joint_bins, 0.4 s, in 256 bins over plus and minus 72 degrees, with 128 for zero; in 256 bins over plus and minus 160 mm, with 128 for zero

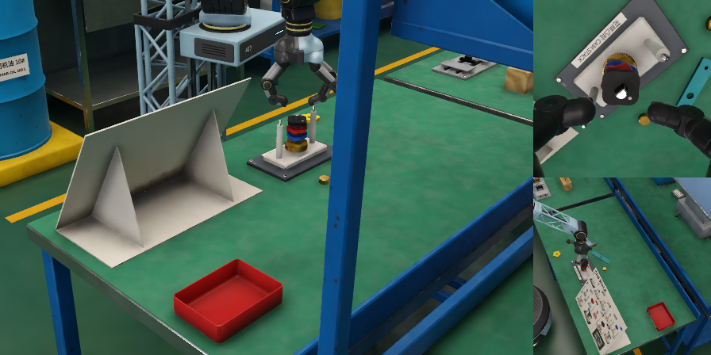R joints 67 28 29 108 -15 48 -60, 514 -417 999, 2 2 -100, 87 50 3, 47, tips 0 -37 158, 30 125 157, 0 34 160, -30 125 157. Torso joints 484. Base. Camera 1173 -1846 1640, -41 78 -47, 88 47 2

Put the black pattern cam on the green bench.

126 132 125 130 125 122 130 80 128 128 128 128 128 128 128 128 128 128 128 128 128 128 128 128
